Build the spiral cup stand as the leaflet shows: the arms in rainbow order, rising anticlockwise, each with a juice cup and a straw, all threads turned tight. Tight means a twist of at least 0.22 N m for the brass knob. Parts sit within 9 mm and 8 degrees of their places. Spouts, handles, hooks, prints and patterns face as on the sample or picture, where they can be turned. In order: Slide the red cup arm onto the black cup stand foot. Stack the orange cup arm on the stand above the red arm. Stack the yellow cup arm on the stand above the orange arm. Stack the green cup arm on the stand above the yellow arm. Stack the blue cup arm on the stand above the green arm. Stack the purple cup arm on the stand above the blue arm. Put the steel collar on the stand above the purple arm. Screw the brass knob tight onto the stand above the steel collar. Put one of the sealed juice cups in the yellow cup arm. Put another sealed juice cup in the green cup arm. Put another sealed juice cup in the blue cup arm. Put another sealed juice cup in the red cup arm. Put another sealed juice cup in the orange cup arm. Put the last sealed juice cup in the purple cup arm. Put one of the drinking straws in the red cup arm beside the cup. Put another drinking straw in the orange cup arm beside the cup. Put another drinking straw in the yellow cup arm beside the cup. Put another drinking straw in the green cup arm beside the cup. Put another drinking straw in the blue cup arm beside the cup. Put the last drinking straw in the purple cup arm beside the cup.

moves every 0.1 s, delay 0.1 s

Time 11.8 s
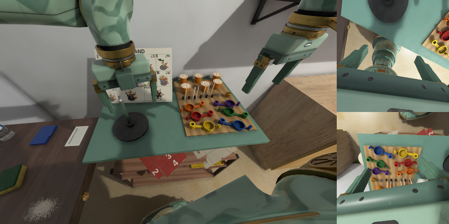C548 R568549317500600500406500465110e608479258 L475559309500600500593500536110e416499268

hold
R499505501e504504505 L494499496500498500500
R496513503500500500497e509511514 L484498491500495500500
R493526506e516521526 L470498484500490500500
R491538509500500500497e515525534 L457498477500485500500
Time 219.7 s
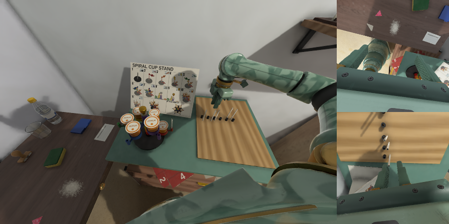C548 R564605355500600499511499401020e613549304 L382561268500600500511500599110e366531203

R528517508
R514518504
R505512501
hold
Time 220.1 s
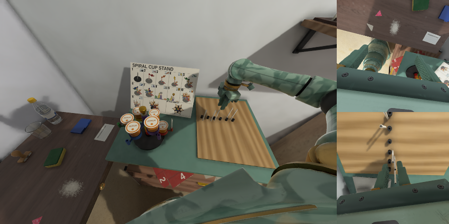C548 R575612358500600499511499401020e617550300 L382561268500600500511500599110e366531203

hold
hold
R499508500
R499517500501501500500
R500521499
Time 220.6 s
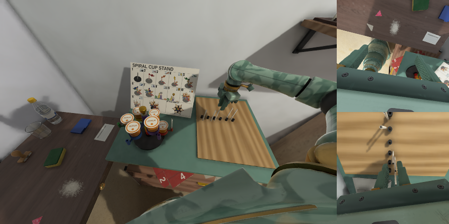C548 R575613358500600499511499401020e617550301 L382561268500600500511500599110e366531203

R500518499
R500511499
hold
hold
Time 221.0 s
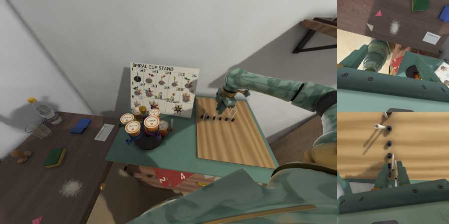C548 R574620358500600500510500400020e616553301 L382561268500600500511500599110e366531203

R500499500500500501490
hold
R500500499500500500500
R500500499
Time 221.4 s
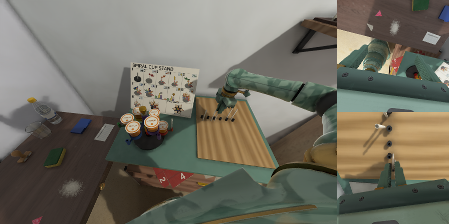C548 R574621358499600500510500400010e616552300 L382561268500600500511500599110e366531203

hold
R500499500
hold
R500499500500500500503
hold
R500500500500500500495
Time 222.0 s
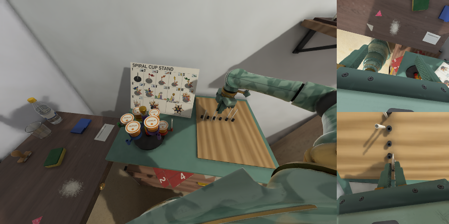C548 R574621358500600500510500400013e616552300 L382561268500600500511500599110e366531203

hold
hold
hold
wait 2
R500499499500500500508
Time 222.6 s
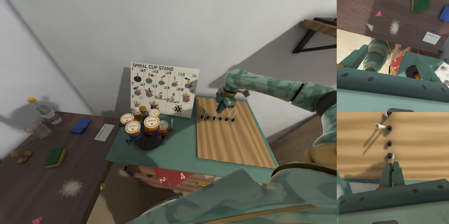C548 R574621358500600500510500400006e616553301 L382561268500600500511500599110e366531203

hold
hold
R500500500
hold
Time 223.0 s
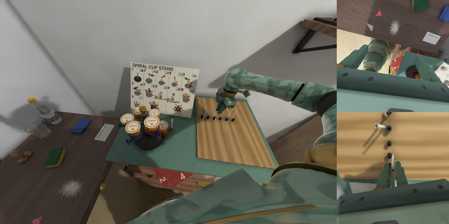C548 R574621358500600500510500400014e616552300 L382561268500600500511500599110e366531203

hold
hold
R500500500500500500496
hold
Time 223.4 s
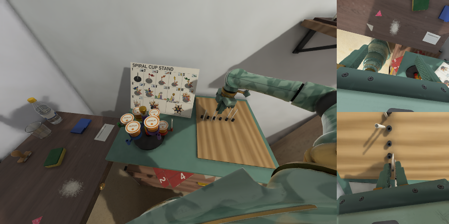C548 R574621358500600500510500400014e616553301 L382561268500600500511500599110e366531203

hold
R500499499
hold
hold
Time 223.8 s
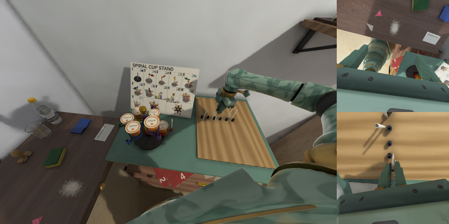C548 R574621358500600500510500400010e616553301 L382561268500600500511500599110e366531203

R500500500500500500503
hold
R500500500500500500495
hold
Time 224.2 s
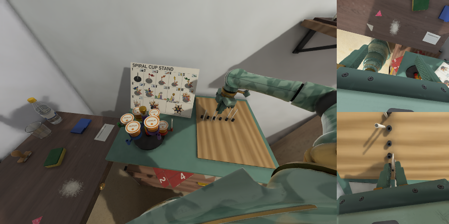C548 R574621358500600500510500400013e616553301 L382561268500600500511500599110e366531203

hold
hold
hold
R500499499500500500509
hold
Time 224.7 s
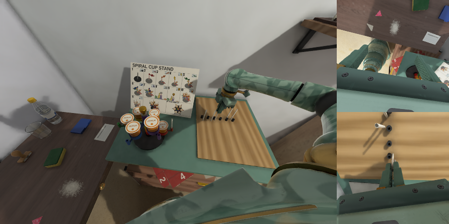C548 R574621358500600500510500400005e616553301 L382561268500600500511500599110e366531203

hold
hold
hold
hold
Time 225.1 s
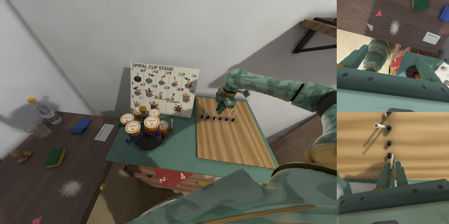C548 R574621358500600500510500400014e616553301 L382561268500600500511500599110e366531203

R501500500500500500493
hold
hold
hold
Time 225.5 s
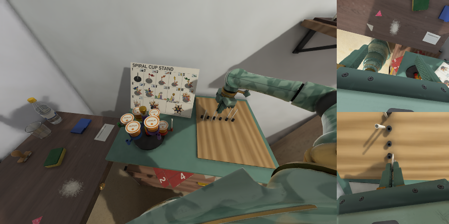C548 R574621358500600500510500400005e616553301 L382561268500600500511500599110e366531203

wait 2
R500488500
R500475500
R499458500
R498447500
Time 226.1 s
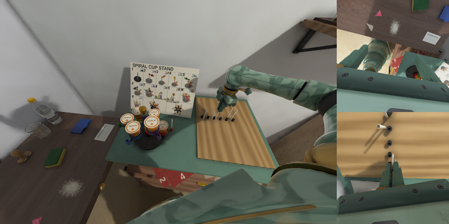C548 R574616358500600500510500400005e617551300 L382561268500600500511500599110e366531203

R494440501
R486441501
R471452501
R457468502
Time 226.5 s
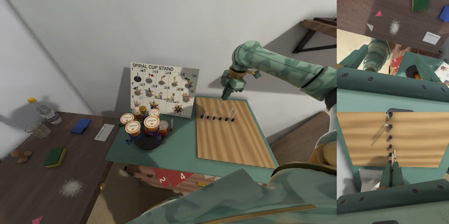C548 R572593358500600500510501400005e616545302 L382561268500600500511500599110e366531203

R445487503
R440500504
R437506503
R437507502
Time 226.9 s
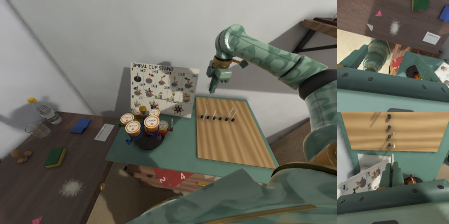C548 R551586359500600500510500400005e604545313 L382561268500600500511500599110e366531203

R438507502
R438507503
R438507503
R438507503
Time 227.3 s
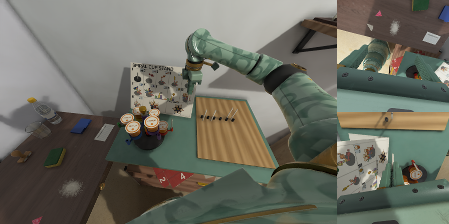C548 R528588361500600500510500400005e585547324 L382561268500600500511500599110e366531203

R441508503
R444510502
R451513502
R459517502
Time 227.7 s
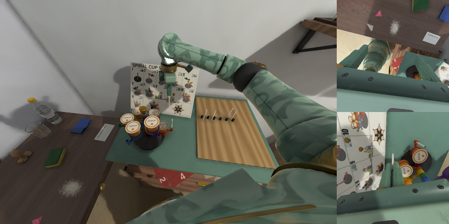C548 R500592362500600499510499400005e562548329 L382561268500600500511500599110e366531203

R473519502
R486519501
R496512500
R500505500
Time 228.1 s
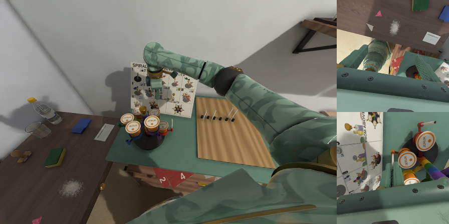C548 R487600363500600499510499400005e550552328 L382561268500600500511500599110e366531203

hold
hold
hold
R501502500
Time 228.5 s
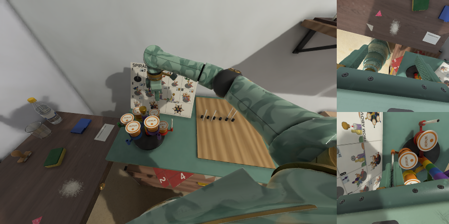C548 R487601363500600500510500400005e549553328 L382561268500600500511500599110e366531203

R501504499
R501505499
R501505500
R500505500
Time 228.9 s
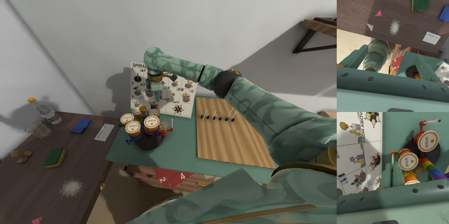C548 R487603363500600500510500400005e550554328 L382561268500600500511500599110e366531203

R500505500
R500505499
R500506499
R500505500
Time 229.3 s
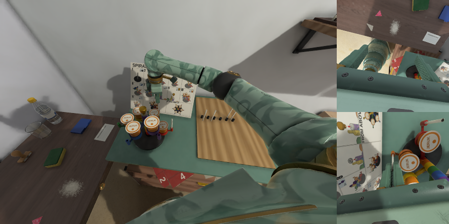C548 R487605363500600500510500400005e550555328 L382561268500600500511500599110e366531203

R501505500
R501505500
R501505499
R500503499
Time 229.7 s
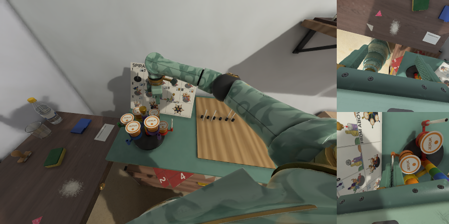C548 R487608363500600500510500400005e550556327 L382561268500600500511500599110e366531203

hold
hold
hold
R500499500500499500513
hold
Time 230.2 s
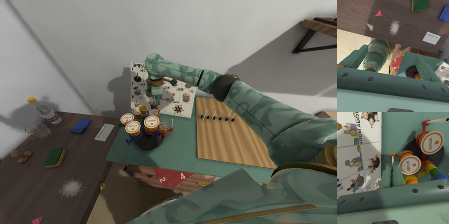C548 R487608363500600500510500400005e550557327 L382561268500600500511500599110e366531203

R500499500500500500500
hold
hold
hold
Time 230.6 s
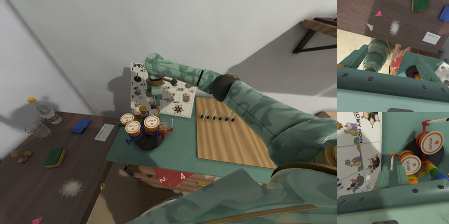C548 R487608363500600500510500401018e549557327 L382561268500600500511500599110e366531203

R501489499
R504478499
R518472499
R536475498
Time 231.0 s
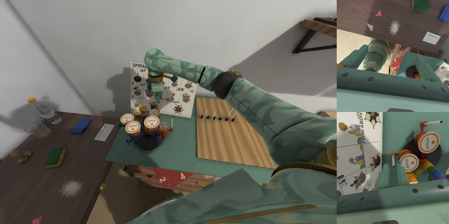C548 R488602363500600500510500401018e550555328 L382561268500600500511500599110e366531203

R552486496
R560497495e556503494
R562505495e556508489
R562508495
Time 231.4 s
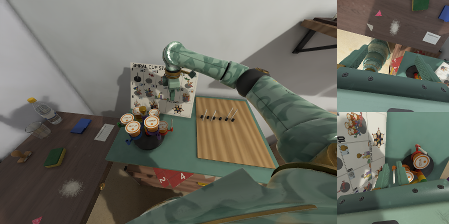C548 R509598362499600500510500401018e569552327 L382561268500600500511500599110e366531203

R562510495
R562510495
R560511495
R556512496499500500503
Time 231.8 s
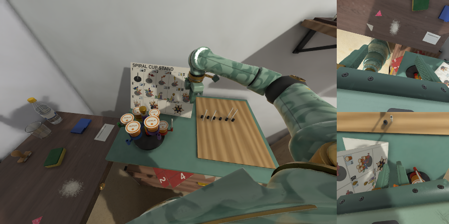C548 R535602359500600500510500401018e592554320 L382561268500600500511500599110e366531203

R549514496
R541517497
R527519498500500499500
R513519499
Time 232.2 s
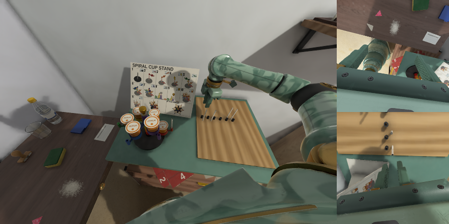C548 R554608358499600500510500401021e606554310 L382561268500600500511500599110e366531203

R504512499
hold
hold
R500508500
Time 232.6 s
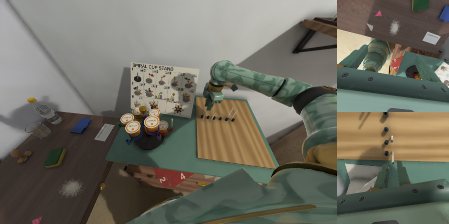C548 R556612358500600500510500401021e608556308 L382561268500600500511500599110e366531203

R500517500
R500521500
R501518500
R501511499
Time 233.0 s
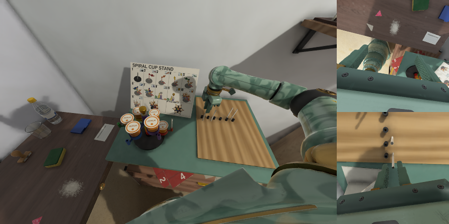C548 R556619358500600499510499401021e607558308 L382561268500600500511500599110e366531203

hold
hold
R500499500501500500489
hold
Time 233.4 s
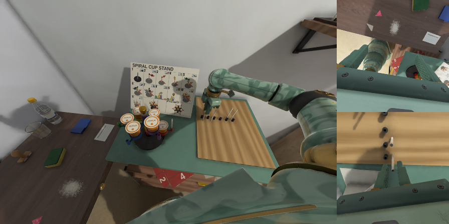C548 R556621358500600500510500401018e607559308 L382561268500600500511500599110e366531203

hold
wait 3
R500500500500500500503
hold
R500500500500500500495
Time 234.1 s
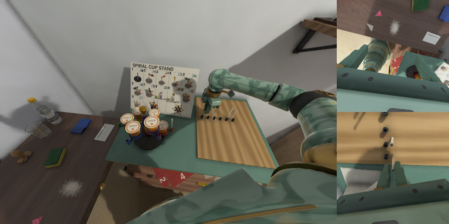C548 R556621358500600500510500401013e607559308 L382561268500600500511500599110e366531203

hold
hold
hold
hold
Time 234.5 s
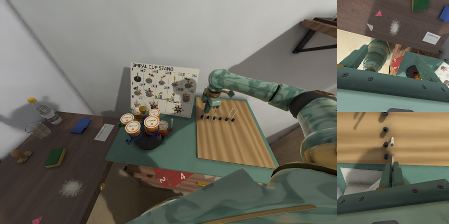C548 R556621358500600500510500401006e607559308 L382561268500600500511500599110e366531203

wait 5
R500499499500500500509
hold
hold
R501500500
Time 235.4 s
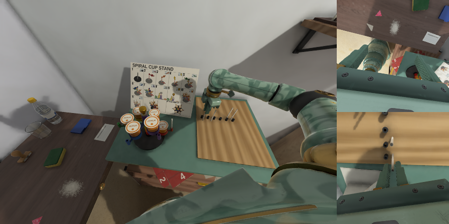C548 R556621358500600500510500401015e607559308 L382561268500600500511500599110e366531203

hold
hold
hold
R500499499500500500494
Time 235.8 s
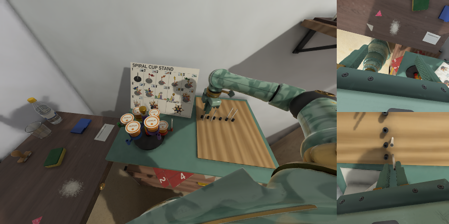C548 R556621358500600500510500401015e607559308 L382561268500600500511500599110e366531203

hold
R500500500
hold
hold
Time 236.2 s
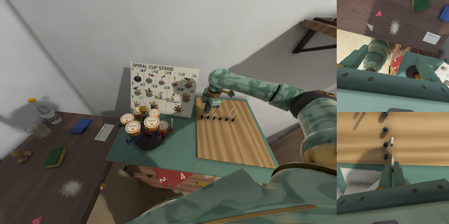C548 R556621358500600500510500401007e607559308 L382561268500600500511500599110e366531203

hold
hold
R500499499500500500503
R500499500500500500503
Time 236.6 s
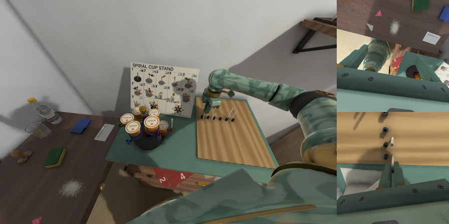C548 R556621358500600500510500401007e607559308 L382561268500600500511500599110e366531203

hold
R500500500500500500497
hold
hold
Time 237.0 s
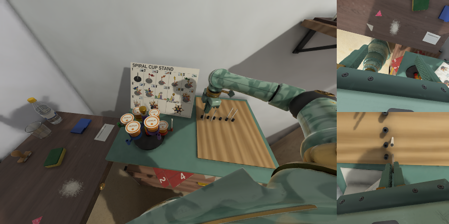C548 R556621358500600500510500401005e607559308 L382561268500600500511500599110e366531203

R500488499
R498476499
R489463500
R478457499
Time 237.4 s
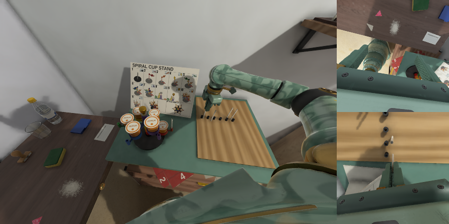C548 R555614358500600500510500401005e608557308 L382561268500600500511500599110e366531203

R464460498499500501500
R456470498
R462481498
R474489498500501500500
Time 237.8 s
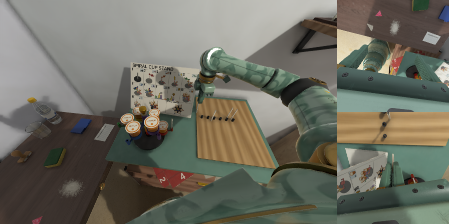C548 R540600357499600500510500401005e601553315 L382561268500600500511500599110e366531203

R487495499
hold
hold
hold
hold
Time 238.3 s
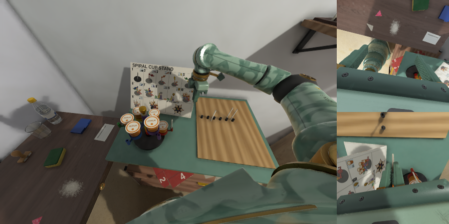C548 R535598357499600500509500400005e595552318 L382561268500600500511500599110e366531203

hold
B499507501
B498518501
R498499498 B497531502
B496539503
